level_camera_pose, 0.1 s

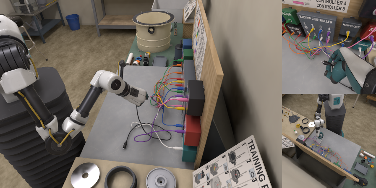R -47 628 718, -6 85 53, 97 17 -17, 1, tips 18 35 106, 19 56 108, 7 45 63, -10 43 56, -22 42 51. Base. Camera 1583, -3 64 77, 100 5 0
R488657430494585553597517483001t500500500i500500500m500500500r500500500l500500500 B500500500

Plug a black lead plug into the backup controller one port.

R493657429508586550590515459000t502519488i505480486m500499501r499500500
